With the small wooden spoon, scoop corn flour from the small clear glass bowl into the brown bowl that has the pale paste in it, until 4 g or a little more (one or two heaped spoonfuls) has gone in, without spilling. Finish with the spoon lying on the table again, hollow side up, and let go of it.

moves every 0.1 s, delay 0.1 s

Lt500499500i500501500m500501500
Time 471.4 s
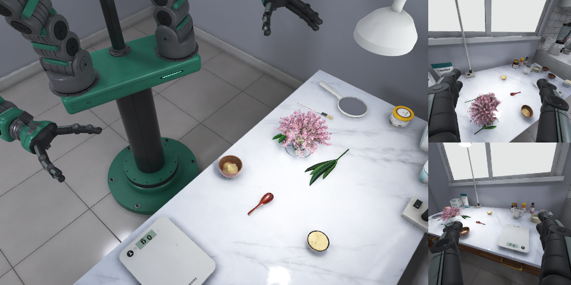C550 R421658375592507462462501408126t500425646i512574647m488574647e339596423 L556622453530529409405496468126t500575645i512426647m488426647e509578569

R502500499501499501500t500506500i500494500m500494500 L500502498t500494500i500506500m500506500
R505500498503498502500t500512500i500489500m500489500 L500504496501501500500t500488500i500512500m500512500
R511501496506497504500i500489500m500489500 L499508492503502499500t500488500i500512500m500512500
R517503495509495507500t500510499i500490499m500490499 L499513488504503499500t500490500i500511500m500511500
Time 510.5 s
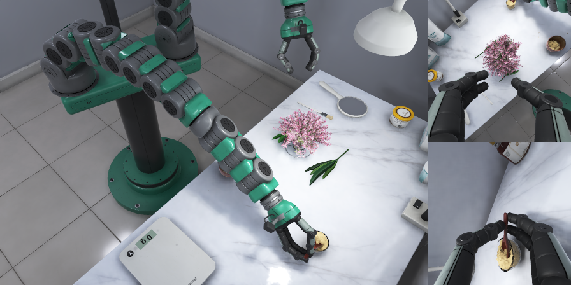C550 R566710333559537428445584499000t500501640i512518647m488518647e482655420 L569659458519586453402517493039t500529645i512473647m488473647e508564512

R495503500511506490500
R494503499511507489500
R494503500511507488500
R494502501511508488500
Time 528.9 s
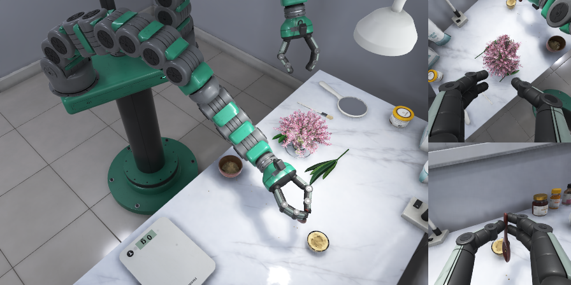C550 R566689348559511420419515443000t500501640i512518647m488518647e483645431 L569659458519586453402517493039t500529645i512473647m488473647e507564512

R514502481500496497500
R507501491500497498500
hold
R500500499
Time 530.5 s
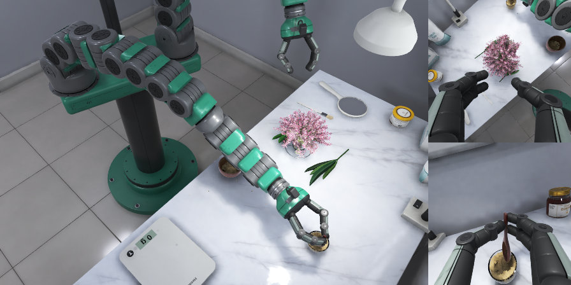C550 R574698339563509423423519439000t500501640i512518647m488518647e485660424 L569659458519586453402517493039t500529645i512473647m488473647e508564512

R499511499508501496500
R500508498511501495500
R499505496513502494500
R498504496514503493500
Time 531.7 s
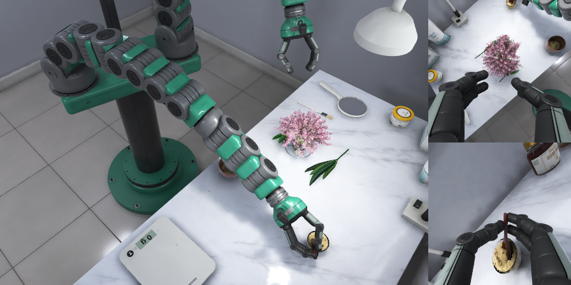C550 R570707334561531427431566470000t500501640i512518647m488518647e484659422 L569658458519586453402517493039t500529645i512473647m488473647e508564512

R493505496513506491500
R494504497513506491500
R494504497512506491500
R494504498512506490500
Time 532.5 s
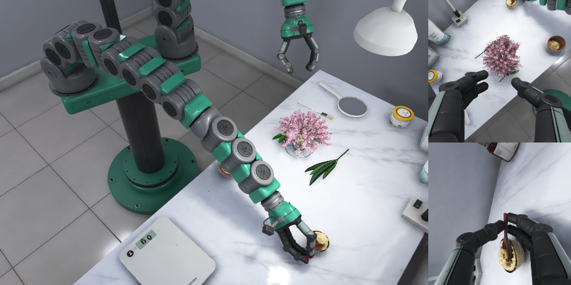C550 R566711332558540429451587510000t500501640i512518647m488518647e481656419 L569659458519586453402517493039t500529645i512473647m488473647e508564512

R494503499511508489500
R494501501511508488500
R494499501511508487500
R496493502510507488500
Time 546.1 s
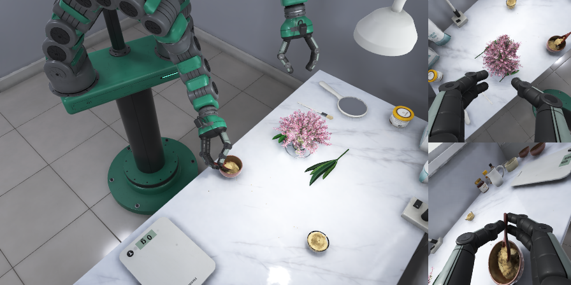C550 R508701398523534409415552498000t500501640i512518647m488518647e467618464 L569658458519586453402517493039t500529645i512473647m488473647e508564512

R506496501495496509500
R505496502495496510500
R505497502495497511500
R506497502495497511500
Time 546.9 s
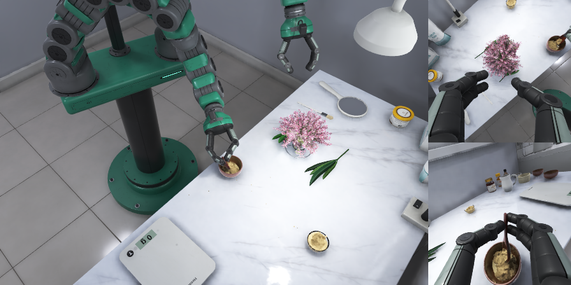C550 R514697400524527407404519481000t500501640i512518647m488518647e474621474 L569658458519586453402517493039t500529645i512473647m488473647e508564512

R507497504494497512500
R507498503494497511500
R505498502495498508500
R503499502497498505500
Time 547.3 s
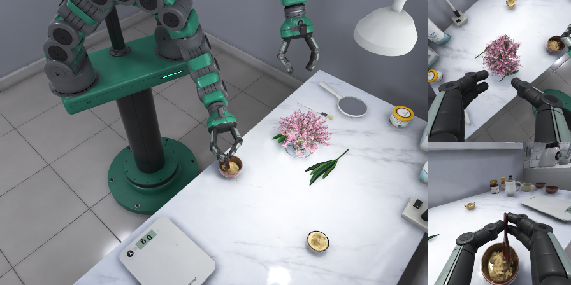C550 R516696401524522406403502476000t500501640i512518647m488518647e476622477 L569658458519586453402517493039t500529645i512473647m488473647e508564512

R502499501
hold
hold
hold
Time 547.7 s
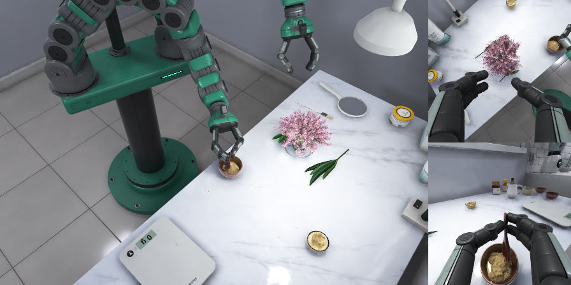C550 R517696402525521405404497474000t500501640i512518647m488518647e477623478 L569658458519586453402517493039t500529645i512473647m488473647e508564512

hold
hold
hold
hold
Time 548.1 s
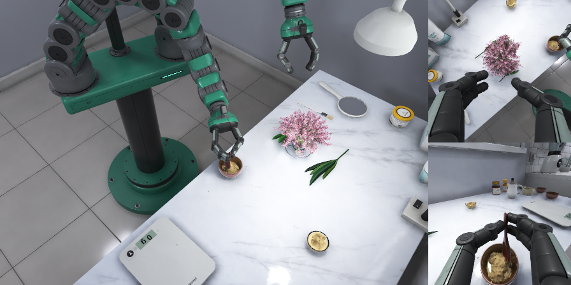C550 R517696402525521405404497474000t500501640i512518647m488518647e477623478 L569658458519586453402517493039t500529645i512473647m488473647e508564512

hold
hold
hold
hold
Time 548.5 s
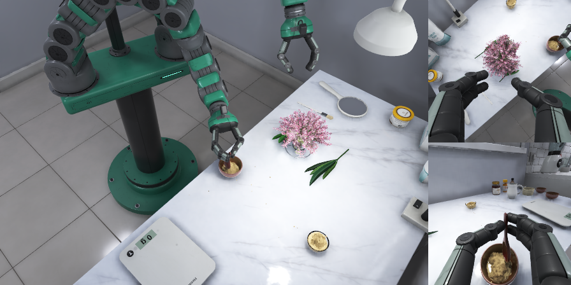C550 R517696402525521405404497474000t500501640i512518647m488518647e477623478 L569658458519586453402517493039t500529645i512473647m488473647e508564512

hold
hold
hold
hold
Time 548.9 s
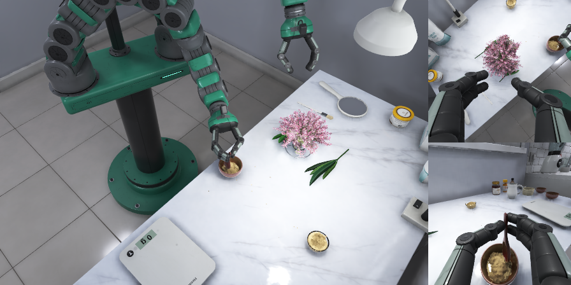C550 R517696402525521405404497474000t500501640i512518647m488518647e477623478 L569658458519586453402517493039t500529645i512473647m488473647e508564512

hold
hold
hold
hold
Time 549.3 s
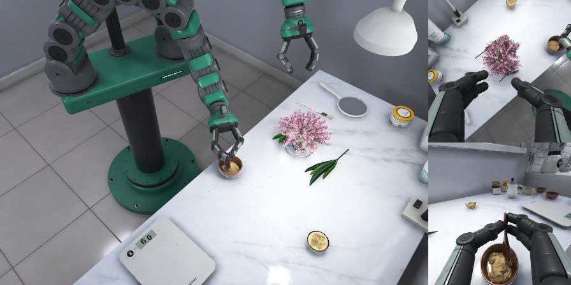C550 R517696402525521405404497474000t500501640i512518647m488518647e477623478 L569658458519586453402517493039t500529645i512473647m488473647e508564512

hold
hold
hold
hold
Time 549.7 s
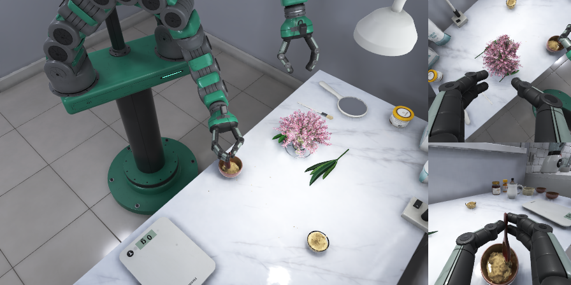C550 R517696402525521405404497474000t500501640i512518647m488518647e477623478 L569658458519586453402517493039t500529645i512473647m488473647e508564512

hold
hold
hold
hold
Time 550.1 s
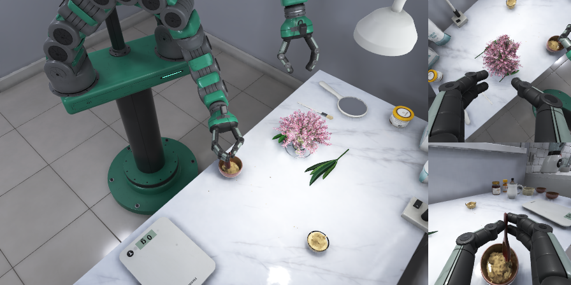C550 R517696402525521405404497474000t500501640i512518647m488518647e477623478 L569658458519586453402517493039t500529645i512473647m488473647e508564512

hold
hold
hold
hold
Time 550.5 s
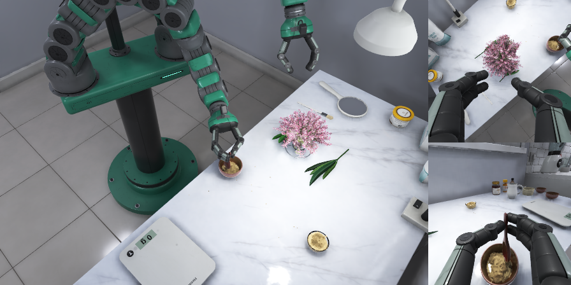C550 R517696402525521405404497474000t500501640i512518647m488518647e477623478 L569658458519586453402517493039t500529645i512473647m488473647e508564512

hold
hold
hold
hold
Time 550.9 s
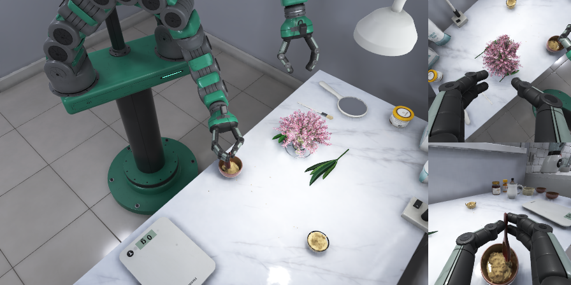C550 R517696402525521405404497474000t500501640i512518647m488518647e477623478 L569658458519586453402517493039t500529645i512473647m488473647e508564512

hold
hold
hold
hold
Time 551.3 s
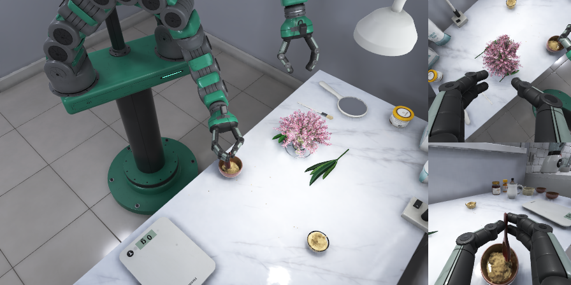C550 R517696402525521405404497474000t500501640i512518647m488518647e477623478 L569658458519586453402517493039t500529645i512473647m488473647e508564512

hold
hold
hold
hold
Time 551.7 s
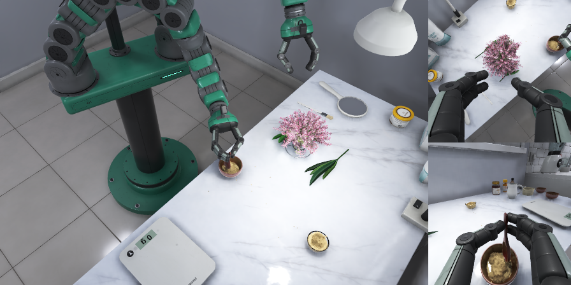C550 R517696402525521405404497474000t500501640i512518647m488518647e477623478 L569658458519586453402517493039t500529645i512473647m488473647e508564512

hold
hold
hold
hold
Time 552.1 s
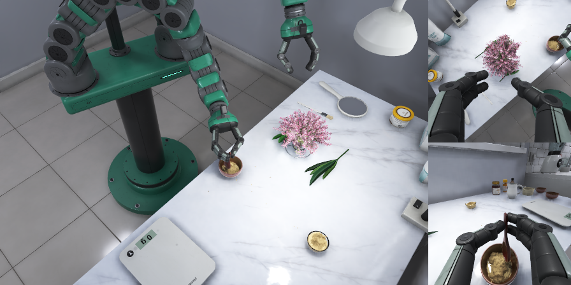C550 R517696402525521405404497474000t500501640i512518647m488518647e477623478 L569658458519586453402517493039t500529645i512473647m488473647e508564512

hold
hold
hold
hold
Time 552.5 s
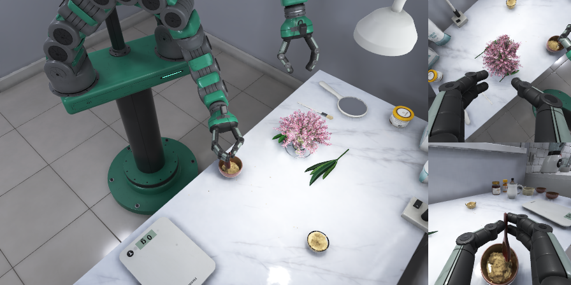C550 R517696402525521405404497474000t500501640i512518647m488518647e477623478 L569658458519586453402517493039t500529645i512473647m488473647e508564512

hold
hold
hold
hold
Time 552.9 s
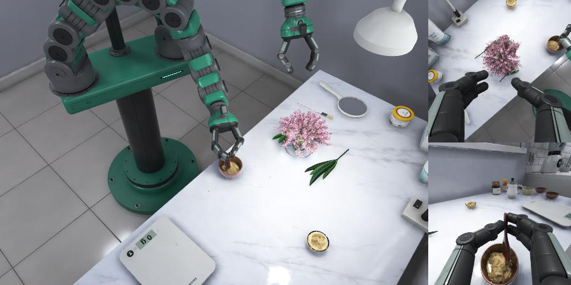C550 R517696402525521405404497474000t500501640i512518647m488518647e477623478 L569658458519586453402517493039t500529645i512473647m488473647e508564512

hold
hold
hold
hold
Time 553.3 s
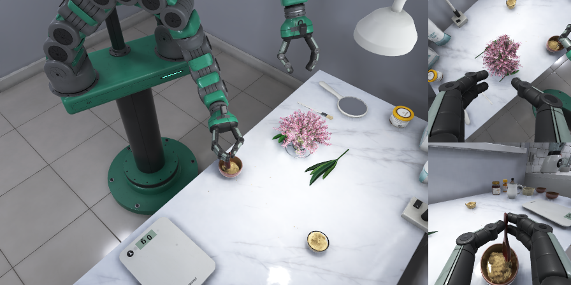C550 R517696402525521405404497474000t500501640i512518647m488518647e477623478 L569658458519586453402517493039t500529645i512473647m488473647e508564512

R501496499
R502492497
R503490494502501498500
R505490491504501495500
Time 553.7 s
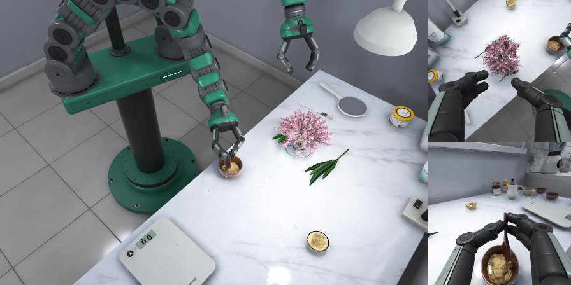C550 R518694401525521405404497474000t500501640i512518647m488518647e476622478 L569658458519586453402517493039t500529645i512473647m488473647e508564512

R508493486506501492500
R510497482507502489500
R511503480509502487500
R511506480510501486500
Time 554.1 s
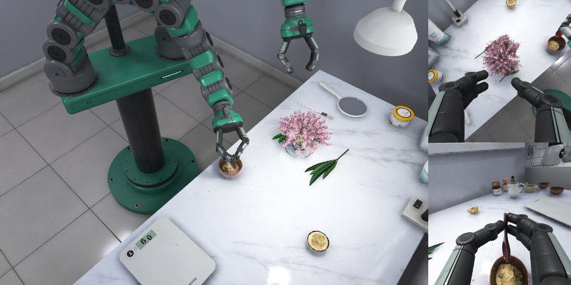C550 R521691396525526407403510477000t500501640i512518647m488518647e475618472 L569658458519586453402517493039t500529645i512473647m488473647e508564512

R512507480510502485500
R513507479510502485500
R513509480510502485500
R511509480510501486500
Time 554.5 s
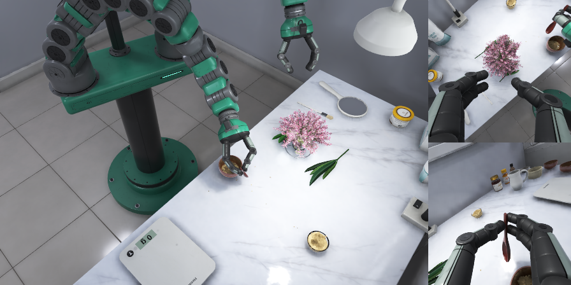C550 R526695387528534410407533483000t500501640i512518647m488518647e474618462 L569658458519586453402517493039t500529645i512473647m488473647e508564512

R512510481511501486500
R513510480511502485500
R514511481510502485500
R513513483510501486500
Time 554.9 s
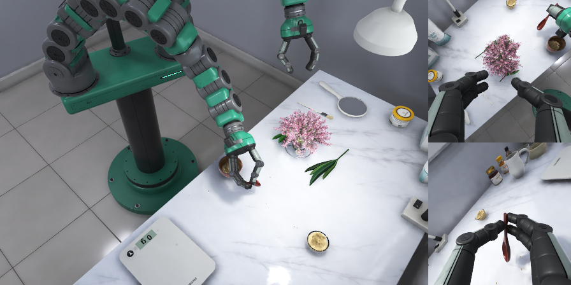C550 R532699378533540415416554493000t500501640i512518647m488518647e473620452 L569658458519586453402517493039t500529645i512473647m488473647e508564512

R510514485509501487500
R509515488509501488500
R505516491508501491500
R501516494507500493500
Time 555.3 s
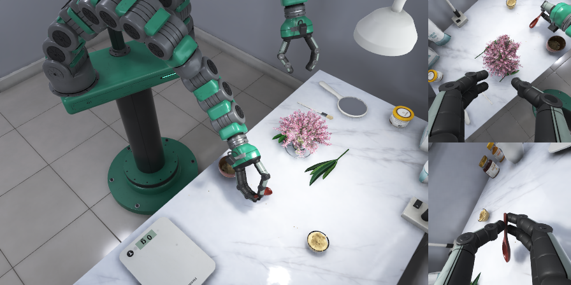C550 R537705372539545420428569504000t500501640i512518647m488518647e472625444 L569658458519586453402517493039t500529645i512473647m488473647e508564512

R500515497506500495500
R498513498505500496500
R499509499503500498500
R499506499502500499500
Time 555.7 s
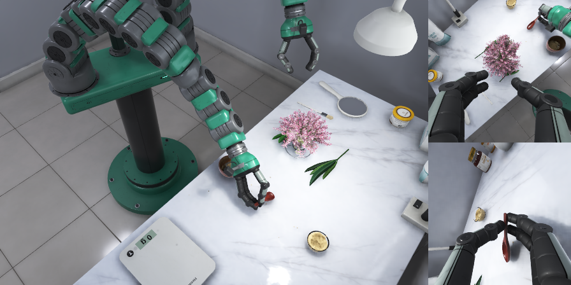C550 R537712370543549424434575511000t500501640i512518647m488518647e470629439 L569658458519586453402517493039t500529645i512473647m488473647e508564512

R500503500501500499500
hold
hold
hold
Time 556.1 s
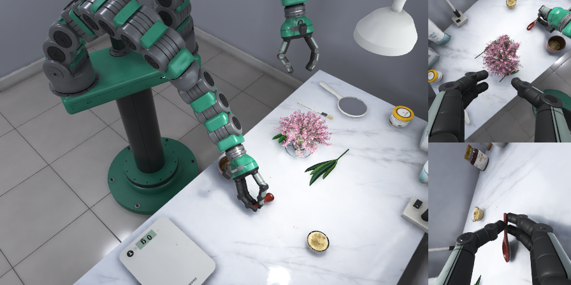C550 R537713370543549425435575512000t500501640i512518647m488518647e470630439 L569658458519586453402517493039t500529645i512473647m488473647e508564512

Rt500502499i500500499m500501500
Rt500501500i500500499m500501500
Rt500499500i500501500
Rt500498500m500501500
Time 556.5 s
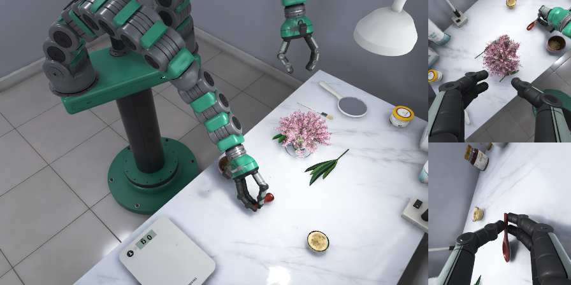C550 R537713370543549425435575512001t500502640i512519647m488519647e470630439 L569658458519586453402517493039t500529645i512473647m488473647e508564512

Rt500497500i500501500m500501500
Rt500497500i500502500m500502500
Rt500488502i500506500m500506500
Rt500478504i500510500m500511500
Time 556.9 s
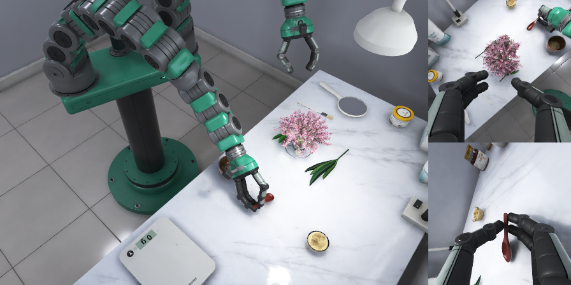C550 R537713370543549425435575512006t500498641i512521647m488521647e470630439 L569658458519586453402517493039t500529645i512473647m488473647e508564512

Rt500479504i500507500m500508500
Rt500485503i500503500m500504500
Rt500492502i500498500m500499500
Rt500496501m500497500
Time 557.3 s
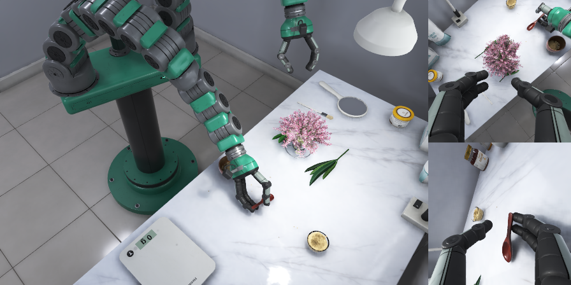C550 R537713370543549425435575512034t500478645i512528647m488529647e470630439 L569658458519586453402517493039t500529645i512473647m488473647e508564512

hold
hold
Rt500499500
R499500501e502497502
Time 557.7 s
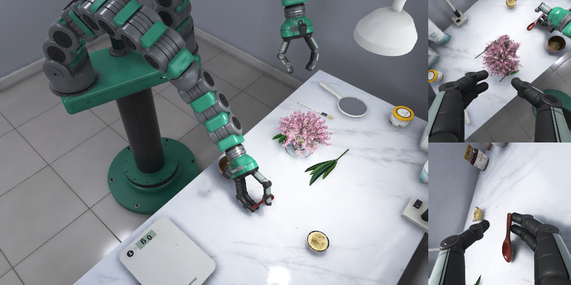C550 R537713370543549425435575512035t500474646i512526647m488526647e470630439 L569658458519586453402517493039t500529645i512473647m488473647e508564512

R497500503
R495500505
R494500506
R493499507
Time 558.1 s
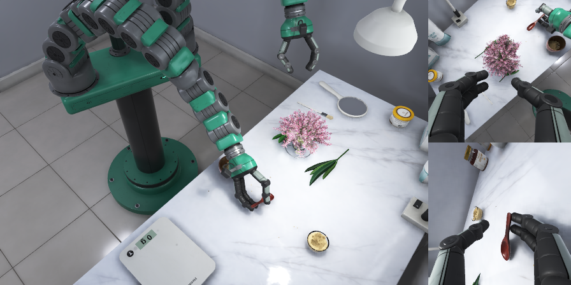C550 R536713372543549425435575512036t500473646i512526647m488526647e470629439 L569658458519586453402517493039t500529645i512473647m488473647e508564512

R492496507
R491492508
R489488511
R487482514
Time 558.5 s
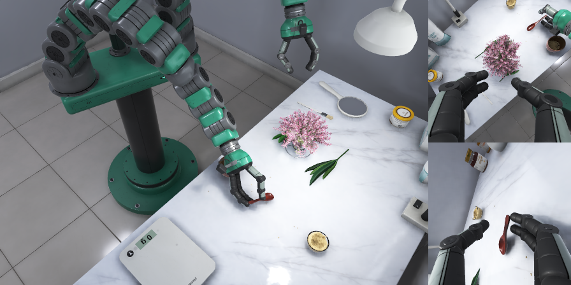C550 R532711375543549424435575512036t500473646i512526647m488526647e467626440 L569658458518586453402517493039t500529645i512473647m488473647e508564512

R485475515
R482468516
R480467519
R480464520
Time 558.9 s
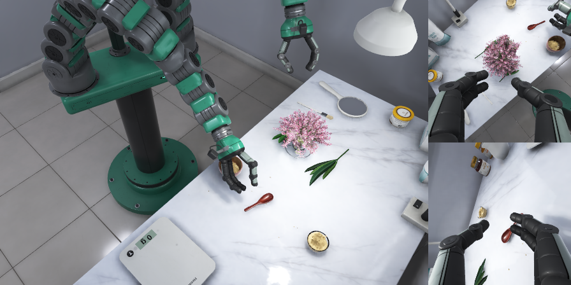C550 R526701381543549425435575512036t500473646i512526647m488526647e459616442 L569658458518586453402517493039t500529645i512473647m488473647e508564512

R480465520
R481467518e478469514
R484472515
R488480511
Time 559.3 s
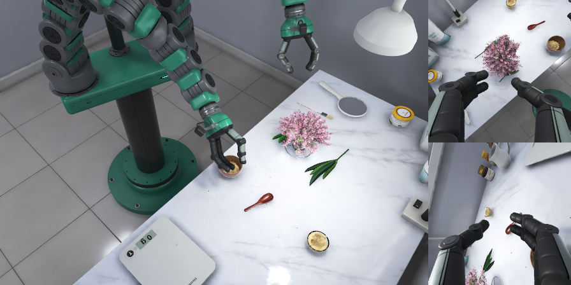C550 R517687390544549425435575512036t500473646i512526647m488526647e449602447 L569658458518586453402517493039t500529645i512473647m488473647e508564512

R493488506
R497494502
hold
R500499500
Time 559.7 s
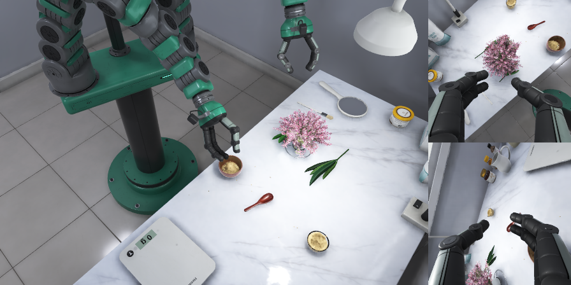C550 R514681393543549425435575512036t500473646i512526647m488526647e444597449 L569658458518586453402517493039t500529645i512473647m488473647e508564512

hold
hold
hold
hold
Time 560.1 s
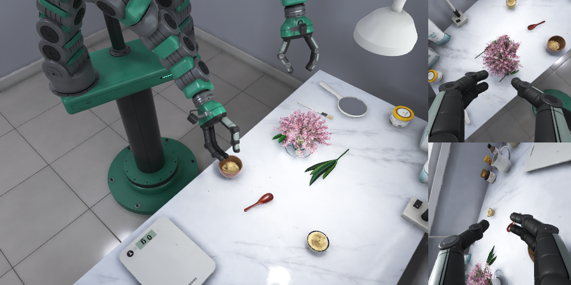C550 R514681393543549425435575512036t500473646i512526647m488526647e444597449 L569658458519586453402517493039t500529645i512473647m488473647e508564512

hold
hold
hold
hold
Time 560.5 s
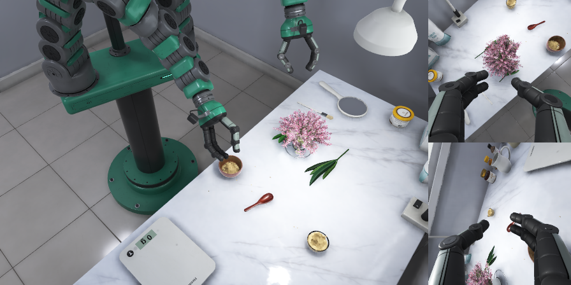C550 R514681393543549424435575512036t500473646i512526647m488526647e444597449 L569658458519586453402517493039t500529645i512473647m488473647e508564512

hold
hold
hold
hold
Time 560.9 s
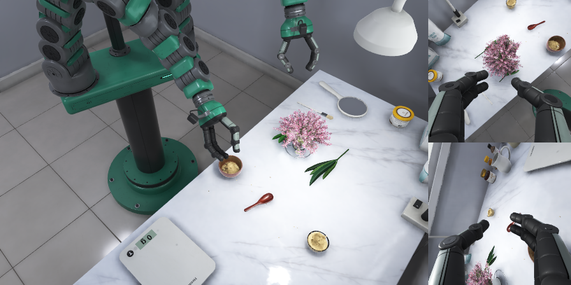C550 R514681393543549424435575512036t500473646i512526647m488526647e444597449 L569658458519586453402517493039t500529645i512473647m488473647e508564512

hold
hold
hold
hold
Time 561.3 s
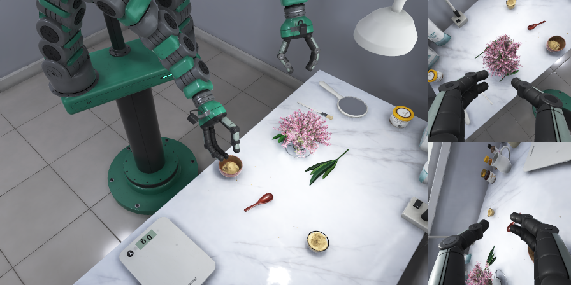C550 R514681393543549424435575512036t500473646i512526647m488526647e444597449 L569658458519586453402517493039t500529645i512473647m488473647e508564512

done
